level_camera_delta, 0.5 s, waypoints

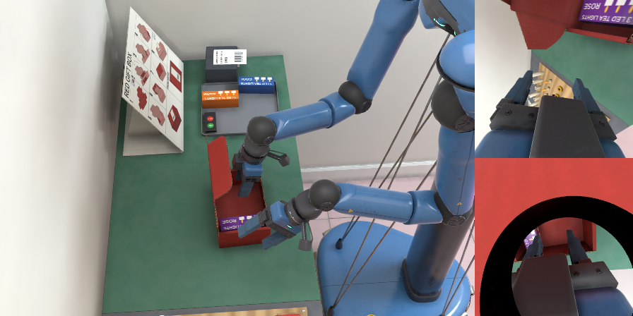R -23 1410 1064, -24 97 -3, -12 0 99, 50. L 10 1352 852, -74 67 -9, 66 75 8, 82. Base. Camera 1529, -2 77 64, 100 3 0

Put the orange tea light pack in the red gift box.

R475499705500504500514 L500500500 B500500500
